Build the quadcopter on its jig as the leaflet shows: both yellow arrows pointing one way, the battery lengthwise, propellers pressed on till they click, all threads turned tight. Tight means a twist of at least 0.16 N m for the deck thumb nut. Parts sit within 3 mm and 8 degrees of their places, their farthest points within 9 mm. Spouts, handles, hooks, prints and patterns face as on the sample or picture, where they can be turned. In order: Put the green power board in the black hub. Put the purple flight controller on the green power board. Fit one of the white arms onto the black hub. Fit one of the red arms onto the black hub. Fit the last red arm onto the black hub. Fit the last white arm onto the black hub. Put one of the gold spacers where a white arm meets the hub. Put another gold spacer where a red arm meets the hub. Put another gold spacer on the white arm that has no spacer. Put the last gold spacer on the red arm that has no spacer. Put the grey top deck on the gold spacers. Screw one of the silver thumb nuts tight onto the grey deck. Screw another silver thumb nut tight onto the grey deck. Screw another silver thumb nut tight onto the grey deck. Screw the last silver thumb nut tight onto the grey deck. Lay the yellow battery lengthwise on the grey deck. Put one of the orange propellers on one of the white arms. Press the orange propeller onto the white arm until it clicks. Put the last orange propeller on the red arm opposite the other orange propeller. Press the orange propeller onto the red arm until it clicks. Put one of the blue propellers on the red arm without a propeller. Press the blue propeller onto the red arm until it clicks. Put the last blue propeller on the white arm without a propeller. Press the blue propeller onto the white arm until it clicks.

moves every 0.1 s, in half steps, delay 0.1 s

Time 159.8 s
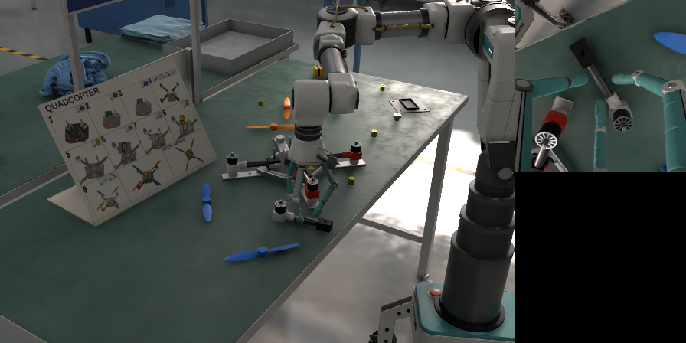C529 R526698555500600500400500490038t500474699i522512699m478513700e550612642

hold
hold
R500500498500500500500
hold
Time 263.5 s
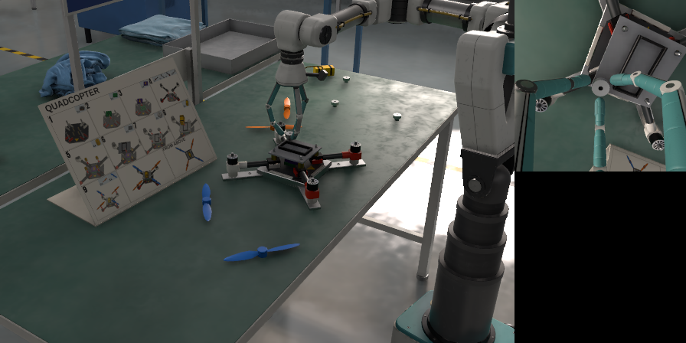C529 R520681631500600500443500418032t500478700i519511699m481511699e596606683

R500498498500354500500
R500498498500354500500e500500500
R498498498500354500500
R498498498502352500500
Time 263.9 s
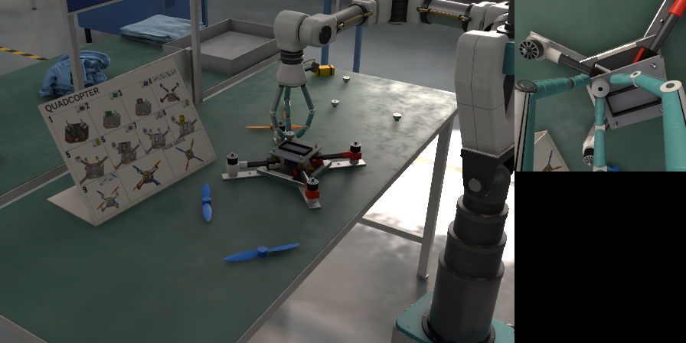C529 R520681631500600500523499403032t500478700i519511699m481511699e596607683

R501498496502352500500
R501498496500352500500e500500500
R500498498500352500500
R500498498500352500500
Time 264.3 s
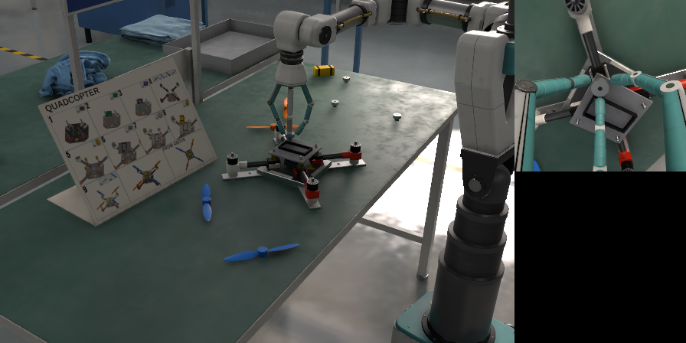C529 R520681631500600500588500452032t500478700i519511699m481511699e596607683

R500498498500352500500
R500498498500356500500e500500500
R500502498500376500500
R500504498500404500500
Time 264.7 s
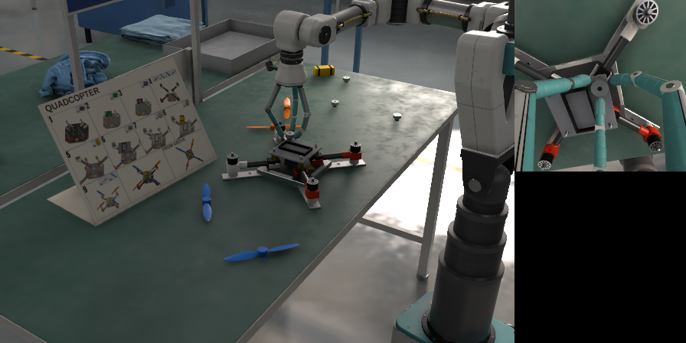C529 R520681631500600500594500533032t500478700i519511699m481511699e596607683

R501504496500440500500
hold
hold
hold
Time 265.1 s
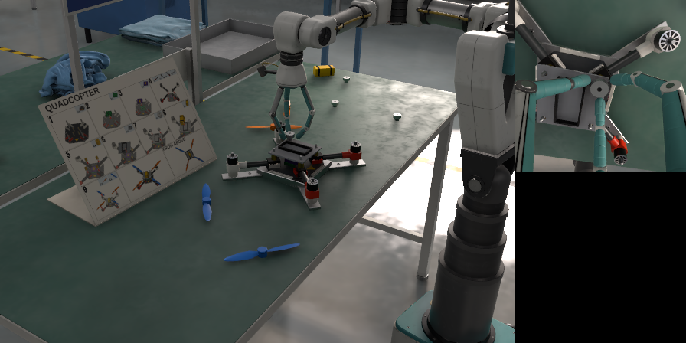C529 R520682631500600500578500563032t500478700i519511699m481511699e596607683

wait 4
R498500498
hold
hold
hold
Rt500503500i499499500m502499500
R501498496500506500500t500505500i497498500m504498500
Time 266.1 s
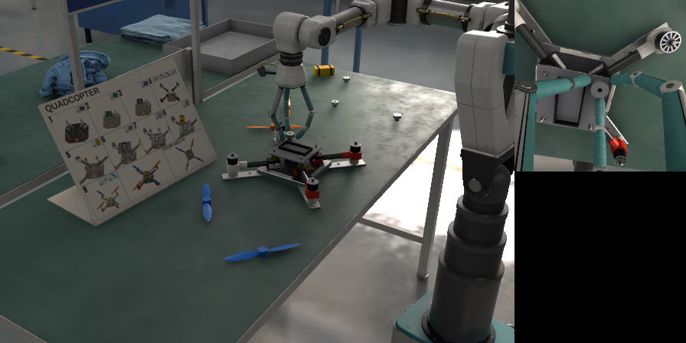C529 R520682631500600500578500563031t500478700i519511699m481511699e596607683

R501498496500526500500t500505500
R501498496500552500500t500505500i497498500m504498500
R500498498500588500500t500501500i497498501m504498501e500498500
R500498498502616500500t500499500i497498501
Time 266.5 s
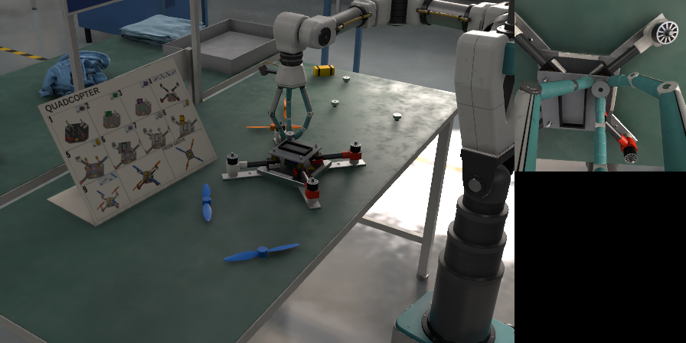C529 R520682631500600500587500548022t500484700i516509699m485509699e596608683

R500498498502636500500t500504499i497499499m503498499
R500500498500644500500t500509497i492496496m509494495e500500500
R500500498500646500500t500514495i486493494m515491493
R500498498500648500500t500514495i483491493m517489493
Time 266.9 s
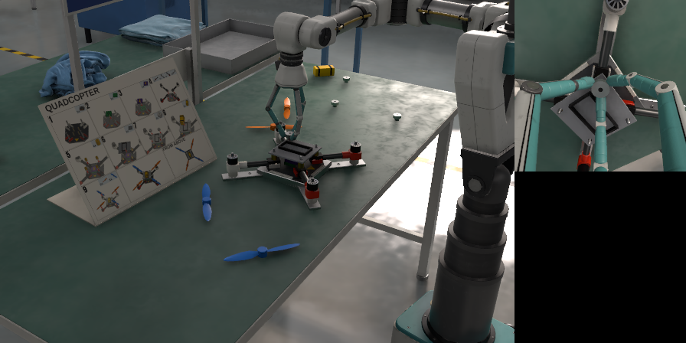C529 R520682631500600500597500475019t500485699i515507699m486509699e596607683

R501498496500648500500i483492494
R501498496500648500500e500500500
R501498496500648500500i483493494
R501496496500648500500
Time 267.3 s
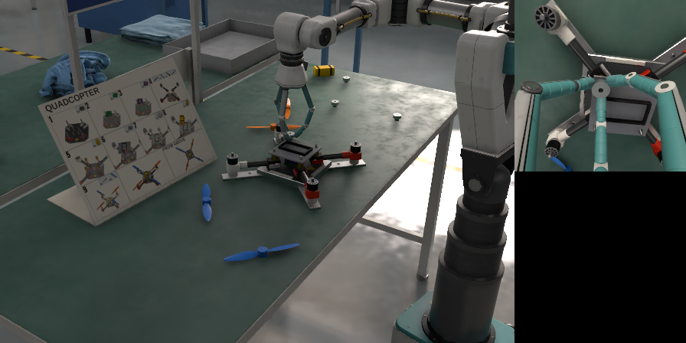C529 R520682631500600500546500411018t500486699i515507699m487509699e596608683

R499496496500646500500e500498500
R499498496500646500500
R499498496500646500500
R500498498500648500500
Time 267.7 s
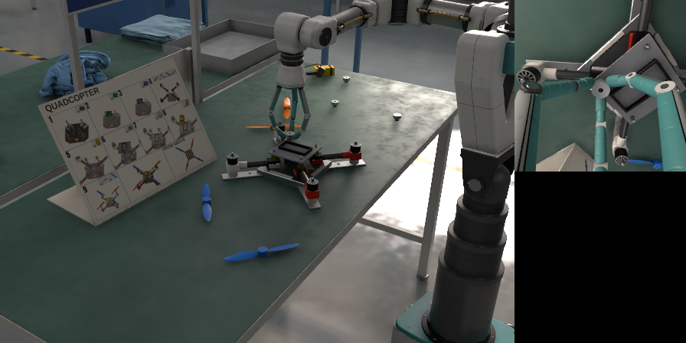C529 R520682631500600500465500406018t500486699i515507699m487509699e596607683

R498496498500648500500i483494494m516488493e500498500
R498496498500648500500
R498496498500648500500
R500498498500648500500e500500500
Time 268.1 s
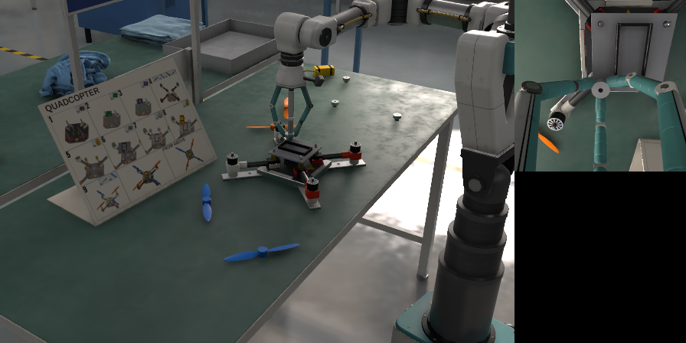C529 R520682631500600500407500464018t500486699i514507699m486509699e596607683

R500498498500648500500
R500498498500648500500
R500496498500648500500e500500500
R500496498500646500500
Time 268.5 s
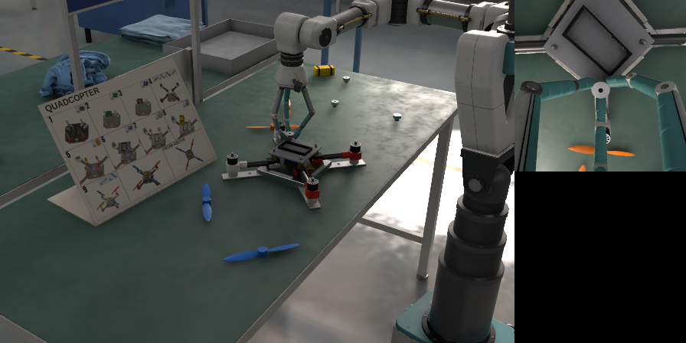C529 R520683631500600500411500545018t500486699i514507699m486509699e596607683

R500496498500646500500i483495494m516489493
R500496498500648500500e498498500
R500496498500648500500
R500496498500644500500
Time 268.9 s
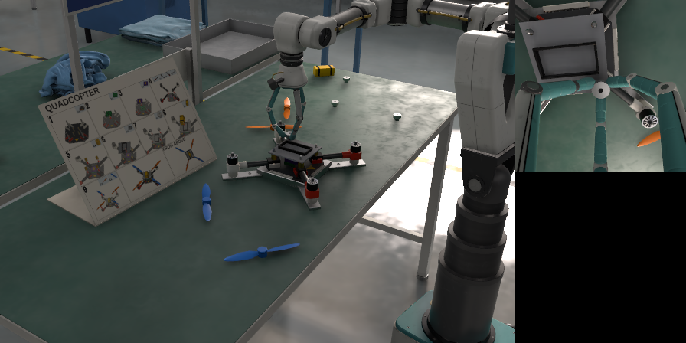C529 R520682631500600500474500597018t500486699i514508699m486509699e596608683

R500496498500624500500
R500498498500598500500
R500498498500560500500e500496500
R502498498502530500500m517490494
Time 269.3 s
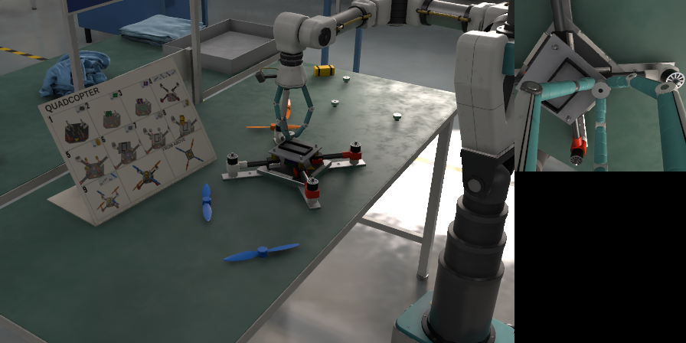C529 R520682631500600500541500591018t500486699i514508699m486509699e596608683

hold
hold
Rt500513496m518490493
R500498498500500500500
Rt500507498i492497498m509495497
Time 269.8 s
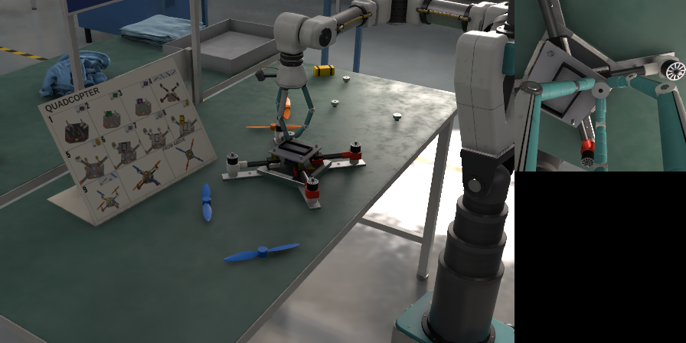C529 R520682631500600500548500588018t500486699i514508699m486509699e596607683

R500496498500498500500t500499500i500499500m500499500
R502496498500484500500i501500500m499500500
R502494498500462500500t500499500i501501500m499501500
R502494498500430500500t500499500i501502500m499501500
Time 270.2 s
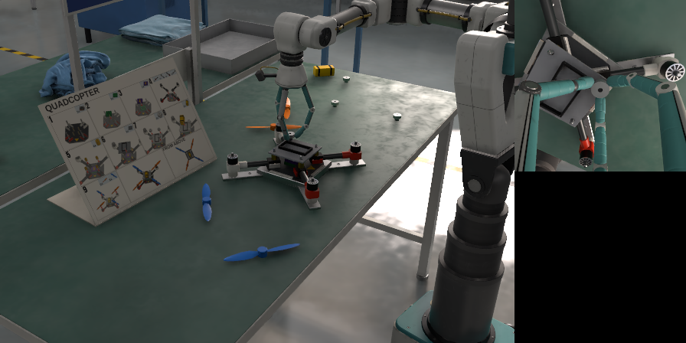C529 R520682631500600500544500590022t500483699i515508699m484509700e596607683

R500494498500396500500t500498500i502502500m498502500
R500496498500372500500t500498500m497502500
R500496498500358500500t500498499e496498497
R501498496500354500500t500498500
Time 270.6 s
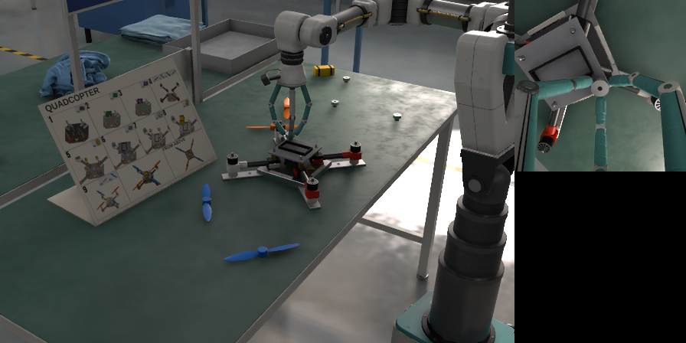C529 R520682631500600500488500599028t500481699i517511699m482511700e596607683

R501498496500352500500t500498500i501500500
R501498496500352500500
R498498498500352500500e498498498
R498498498502352500500i501500501
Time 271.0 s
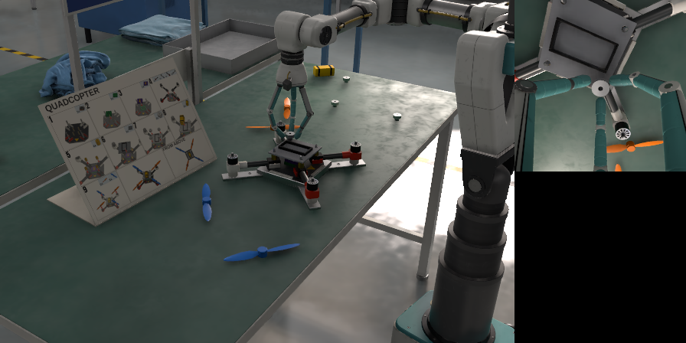C529 R520682631500600500418500557030t500479699i518511699m481512700e596607683

R500498498502354500500
R501498496500354500500t500499501i501500500
R500500498500352500500e498500500
R500498498500352500500
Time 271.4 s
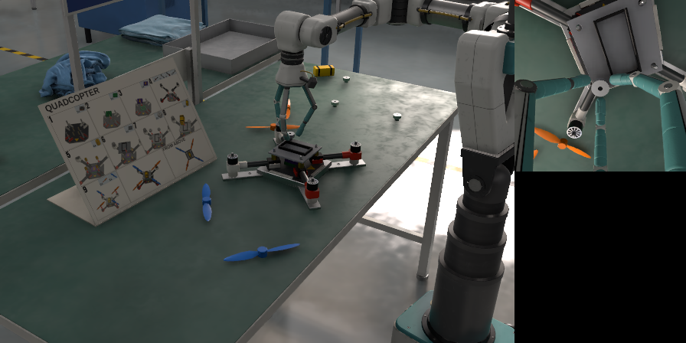C529 R520682631500600500403500477031t500478700i519511700m481512700e596607683

R500498498502352500500
R501498496500352500500
R501498496500352500500e496500497
R499498496500352500500
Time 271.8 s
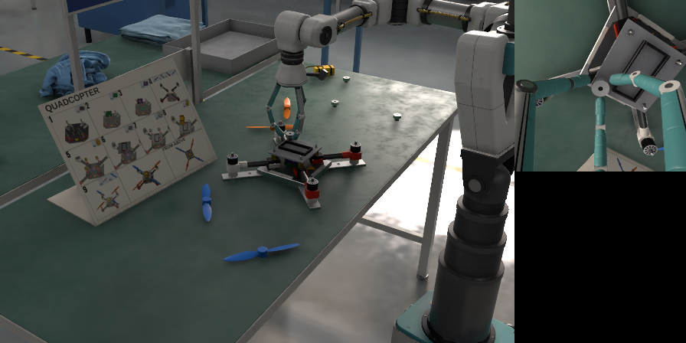C529 R520682631500600500453500412032t500477700i519511699m481512700e596607683

R498498498502354500500
R500498498502354500500
R500498498500354500500e500500500
R500498498500352500500
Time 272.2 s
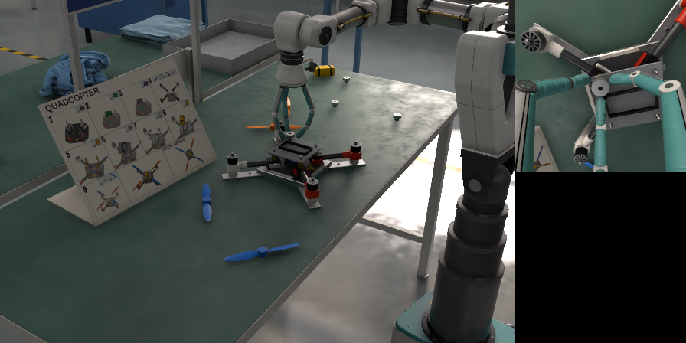C529 R520682631500600500534500406032t500477700i519511699m481512700e596607683

R500498498500352500500
R500498498500352500500e500500500
R501498496500352500500
R500498498500352500500
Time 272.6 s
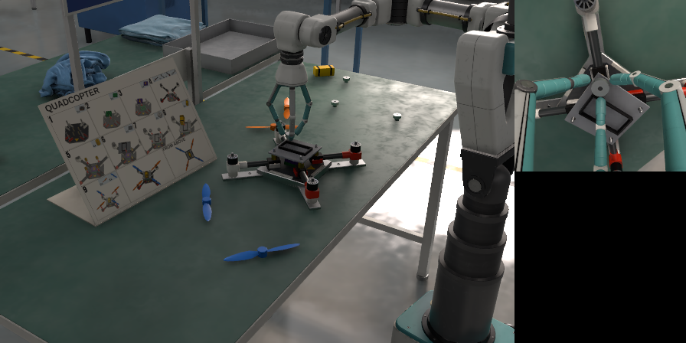C529 R520682631500600500593500462032t500477700i519511699m481512700e596607683

R501500496500352500500e500500500
R500500498500366500500
R500504498500388500500
R500504498500422500500
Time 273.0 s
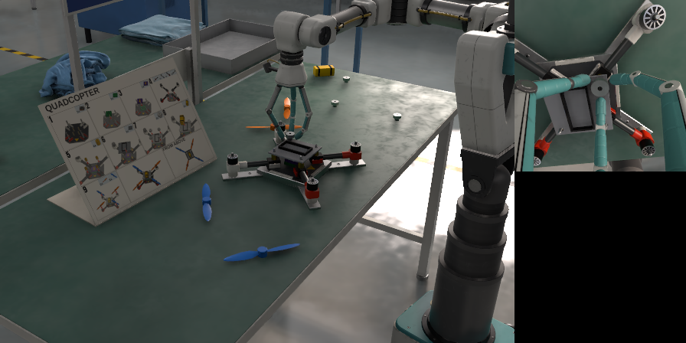C529 R520682631501600500591500541032t500477700i519511699m481512700e596607683

R500502498500456500500
hold
hold
hold
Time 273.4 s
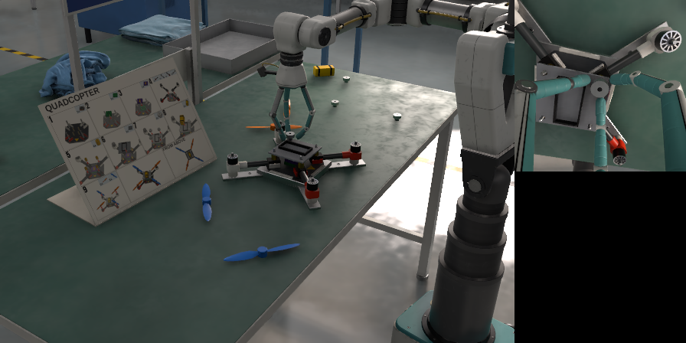C529 R520682631501600500577500564032t500477700i519511699m481512700e596608683

hold
Rt500506500i496498500m504497500
R501498496500506500500
R499498496500522500500t500506500i496498500m504497500
R501498496502546500500t500501499i496498500m505497500
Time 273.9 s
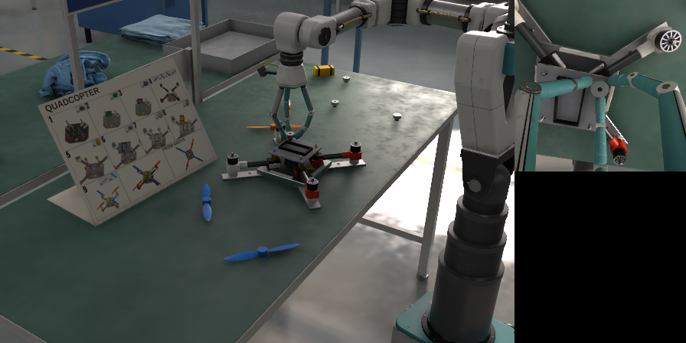C529 R520682631501600500578500562023t500482700i516509699m484509700e596608683

R500500498502576500500i496498500e500498500
R500500498502602500500t500505499i497499499m503498499
R498498498500618500500t500511497i491496496m509494496
R498498498500626500500t500516495i485492494m515491493
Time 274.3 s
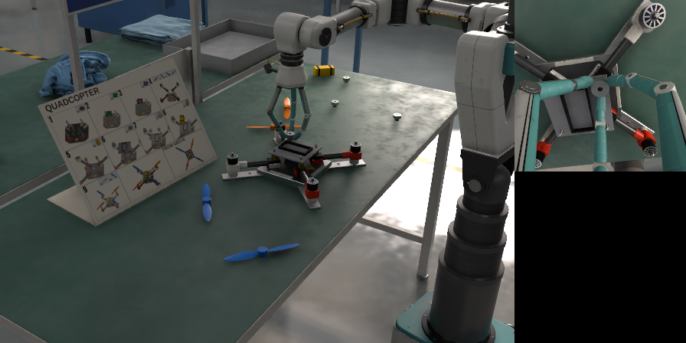C529 R520682631500600500597500523020t500483700i515508700m486508700e596608683

R500498498500628500500t500516494i483490493m517490492e500500500
R502498498502624500500t500514495m517490493
R502498498502606500500
R502498498500584500500
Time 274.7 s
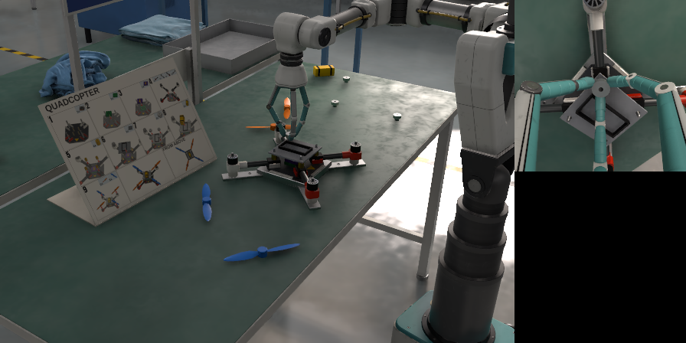C529 R520683631500600500589500454018t500485699i514508699m487508699e596608683

R500498498500552500500
R500498498500528500500
hold
hold
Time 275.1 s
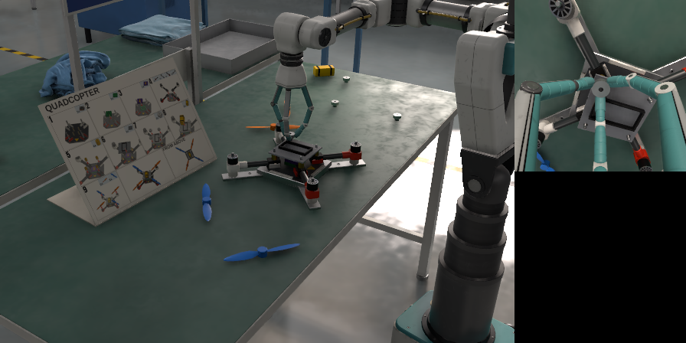C529 R520683631500600500571500430018t500485699i514508699m487508699e596608683

hold
hold
R500496498500520500500
R500496498500544500500e500496500
R502498498500576500500
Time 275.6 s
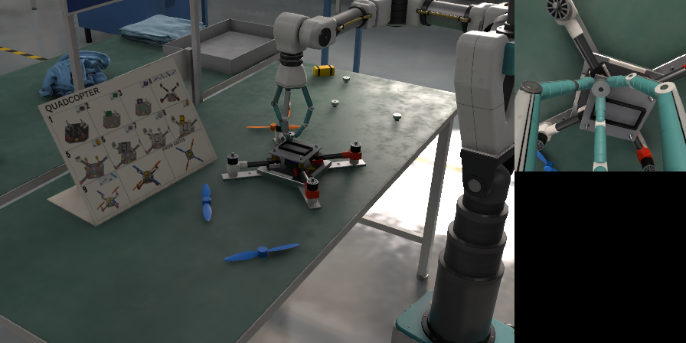C529 R520683631500600500567500426018t500485699i514508699m487508699e596608683

R502498498500602500500
R500498498500618500500t500513496i483489493m517491493
R500496498500626500500e496498497
R501496496502628500500
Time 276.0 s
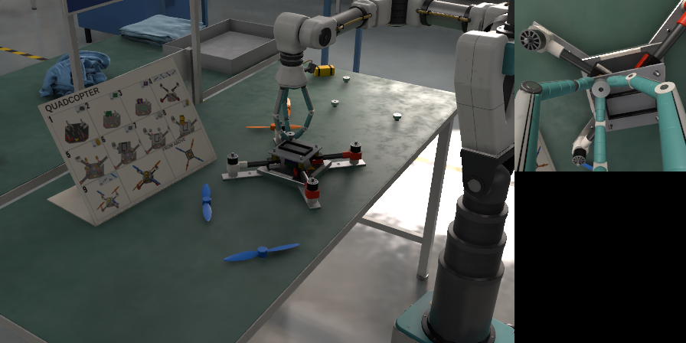C529 R520683631500600500517500401018t500485699i514508699m487508699e596608683

R501496496502626500500
R501498496500610500500
R500498498500586500500t500511497i485491494m514492494
R500498498500554500500t500509498i488493496m512494496
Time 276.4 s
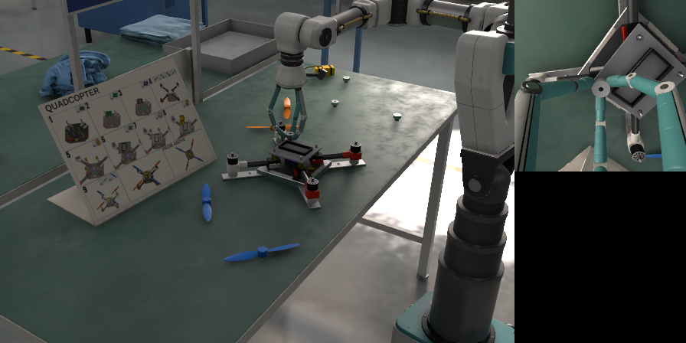C529 R520683631500600500451500413018t500485699i515508699m487508699e596608683

hold
Ri487492495
Rm511493496
hold
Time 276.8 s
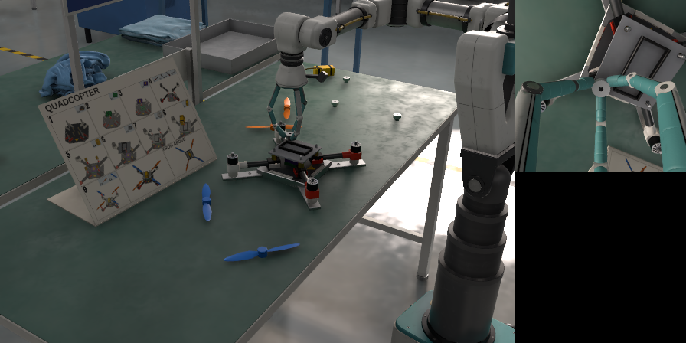C529 R520683632500600500437500423019t500485700i515508699m487509699e596608683

hold
R501498496500520500500e500494500
R501498496500544500500
R501498496500578500500
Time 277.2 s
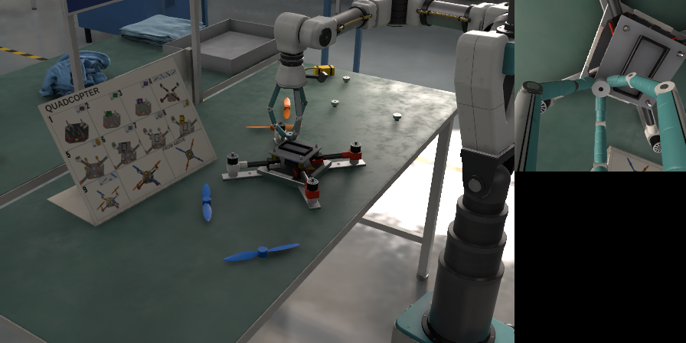C529 R520683631500600500433500426019t500485700i515508699m487508699e596608683

R501498496500602500500
R499498496500620500500
R498498498500626500500e500500500
R498498498500628500500
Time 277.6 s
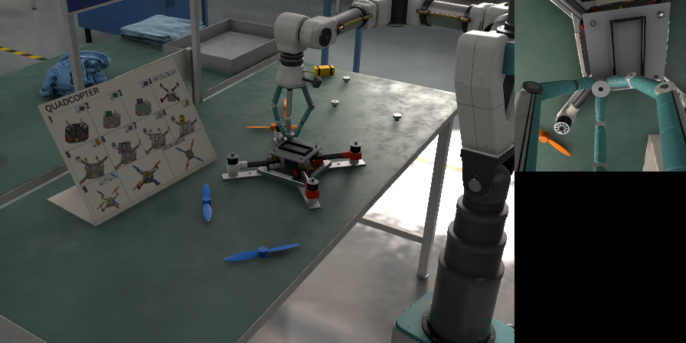C529 R520683631500600500403500474019t500484700i515508699m487508699e596608683

R500496498500626500500
R500496498500610500500i486494495
R500498498500586500500
R500498498500554500500
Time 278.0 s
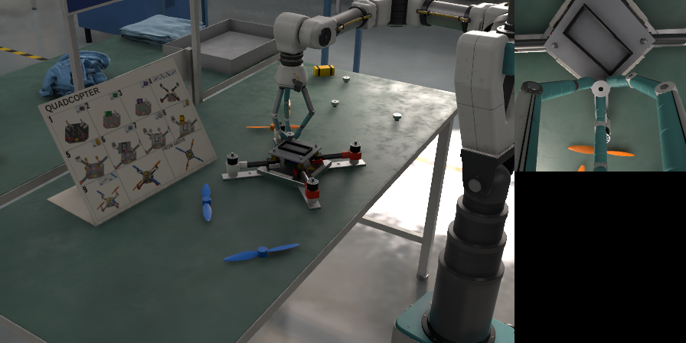C529 R520683631500600500409500541019t500485700i515508699m487508699e596608683

hold
hold
hold
hold
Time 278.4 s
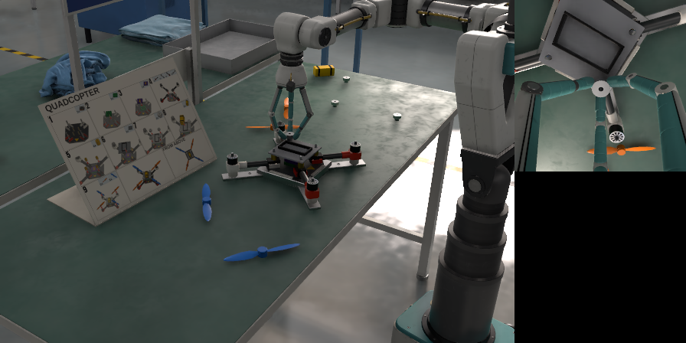C529 R520683631500600500417500556019t500485700i514508699m487508699e596609683

R500498498502520500500
R500498498502544500500e500494500
R500498498502578500500
R500496498500604500500i487492495
R500496498500620500500
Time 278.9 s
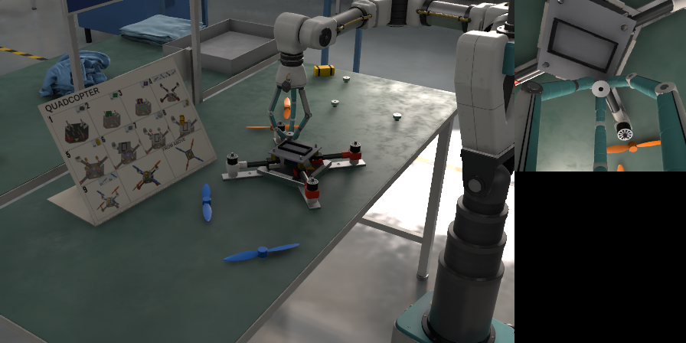C529 R520683631500600500430500571019t500485700i514508699m487508699e596608683

R500496498500626500500e500500500
R500498498500628500500
R498498498500626500500
R500498498500610500500
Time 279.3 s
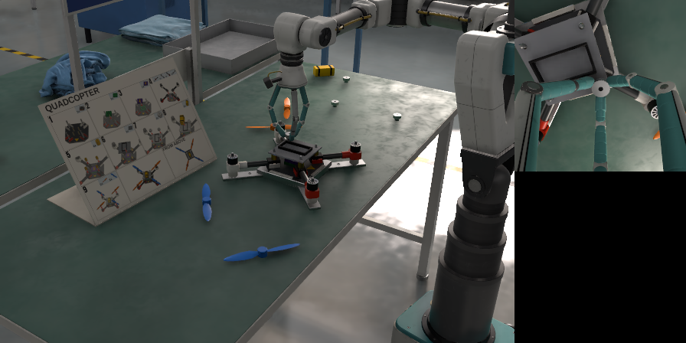C529 R520683631500600500492500600019t500484700i515508699m487508699e596609683

R500496498502586500500
R500496498502554500500
hold
Rt501511496i485492494m513492495
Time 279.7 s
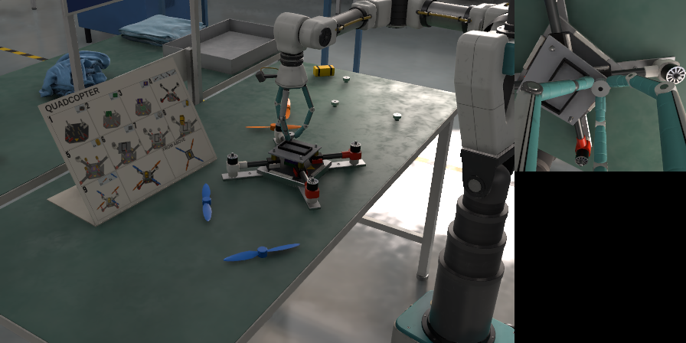C529 R520683631500600500544500590019t500484700i515508699m487508699e596609683

Rt501513496i483491493m515491494
Rt501514495i482490492m517491493
Rt501514495
Rt500507498i491495497m509495497
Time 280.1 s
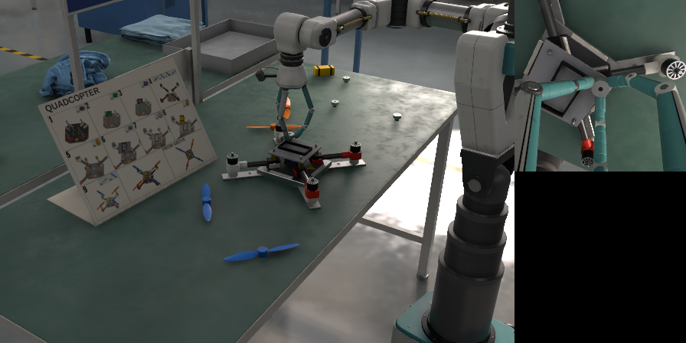C529 R520683631500600500548500588018t500484699i514508699m487507699e596609683

R500496498500498500500t500499500i500500501m500500501
R500496498500484500500t500499500i501501500m499500500e500492500
R500494498500462500500t500499500i501501500m499501500
R498494498500430500500t500498500i502501499m499501499
R498494498500398500500t500497500m498502500
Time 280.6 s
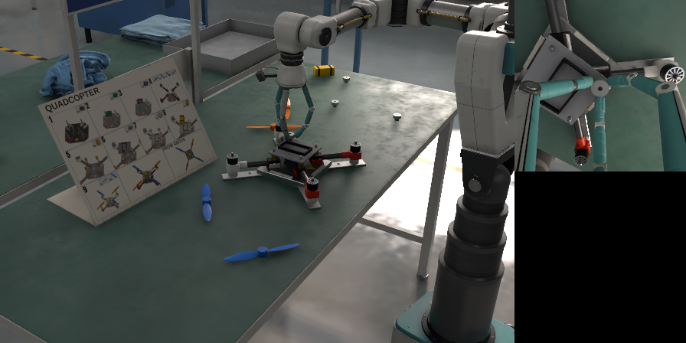C529 R520682631500600500537500593023t500482700i516509699m484508700e596608683

R498496498500372500500t500496500i503502500m496503500
R501498496500360500500m497502500e500498500
R501498496500354500500
R501498496500352500500
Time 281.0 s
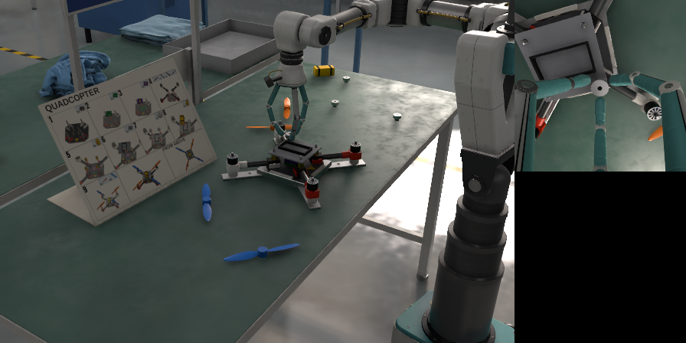C529 R520682631500600500468500595031t500478700i519511699m481511700e596608683

R500498498500352500500
R500498498500352500500e500498500
R500498498500352500500
R500498498500352500500
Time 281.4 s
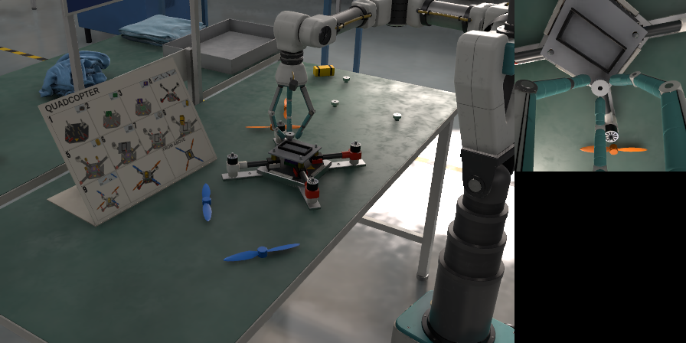C529 R520682631500600500408500539031t500478700i519511699m481511700e596608683

R501500496500354500500
R500500498500354500500e500498500
R500498498502354500500
R500498498502352500500
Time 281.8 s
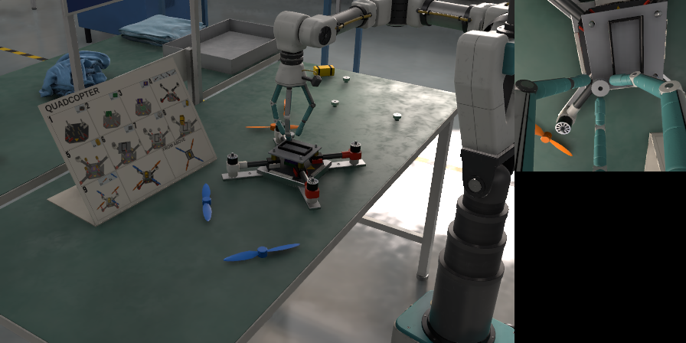C529 R520682631500600500409500458031t500478700i519511699m481511700e596608683

R501498496500352500500
R499498496500352500500e496500497
R498498498500352500500
R500498498500352500500
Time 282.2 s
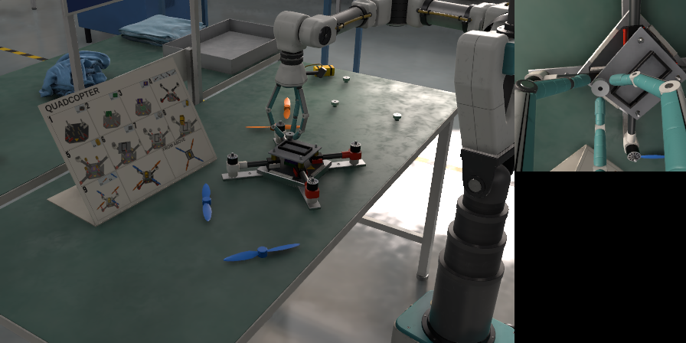C529 R520682631500600500471500404031t500478700i519511699m481511700e596608683

R500498498500352500500e500498500
R500498498500354500500
R501498496500354500500
R501498496500352500500
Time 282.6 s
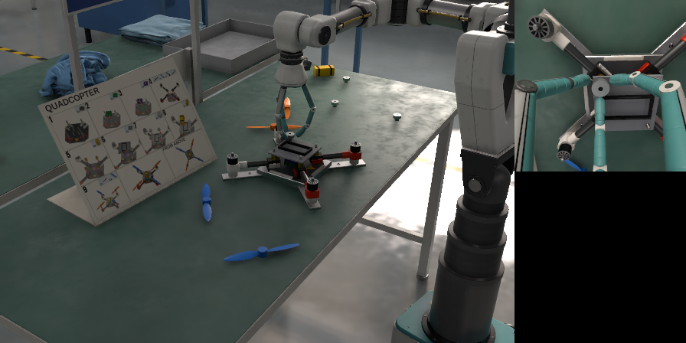C529 R520682632500600500552500415031t500478700i519511699m481511700e596608683

R501498496500352500500e500498500
R500498498500352500500
R500498498500352502500
R500498498500352502500
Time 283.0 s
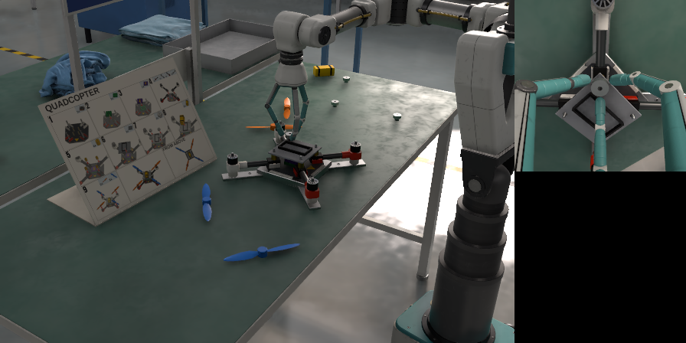C529 R520682631501600500598499482031t500478700i519511699m481511700e596608683

R500500498500366500500e500500500
R500502498502388500500
R499504496502422500500
R499502496500456500500
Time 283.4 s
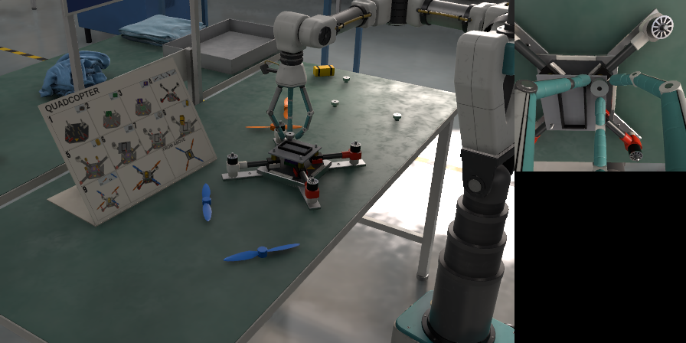C529 R520682632500600500585500553031t500478700i519511699m481511700e596608683

hold
hold
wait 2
Rt500506500i496498501m505497500
R500498498500506500500
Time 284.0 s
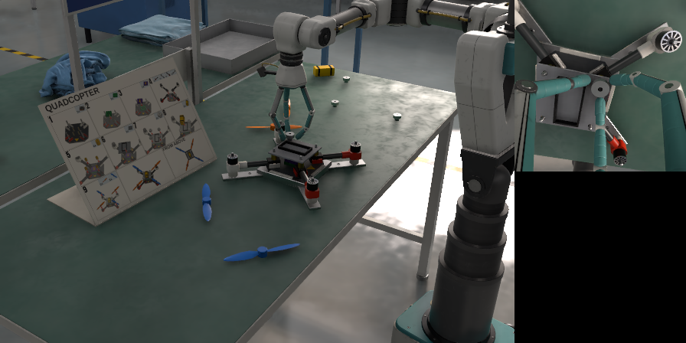C529 R520682631500600500577500563031t500478700i519511699m481511700e596608683

R500498498500524500500t500506500i496498500m505497500
R500498498500546500500t500506500i495497500m505497500
R500498498502576500500t500503499i496498499m504498499
R500500498502600500500t500508497i489494496m510494496e500498500
